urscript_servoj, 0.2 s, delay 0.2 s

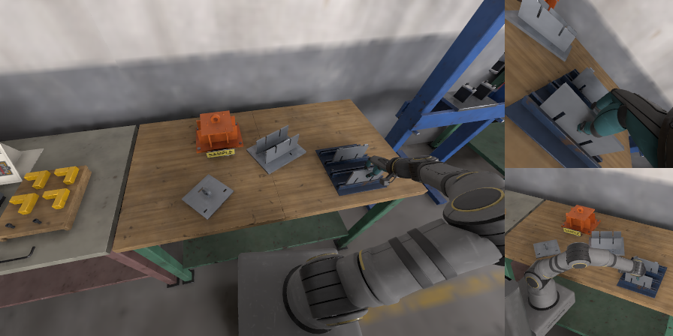R joints 83 43 40 98 23 29 -83, 443 -307 76, 8 1 -100, 99 15 8, 1, tips 13 31 106, 20 45 106, 5 45 105. Torso joints 581. Base. Camera 15 153 696, 61 -3 -79, -5 -100 0
servoj([1.4445, 0.7521, 0.6936, 1.7047, 0.4030, 0.5032, -1.4520])
rq_move(252)
set_thumb([0.013, 0.031, 0.106])
set_index([0.020, 0.045, 0.106])
set_middle([0.005, 0.045, 0.105])
set_torso([0.581])
set_base([0.000, 0.000, 0.0000])

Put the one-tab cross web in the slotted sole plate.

servoj([1.4571, 0.5581, 0.7095, 1.6624, 0.4204, 0.6856, -1.3284])
rq_move(255)
set_thumb([0.015, 0.051, 0.098])
set_index([0.017, 0.033, 0.102])
set_middle([0.005, 0.039, 0.102])
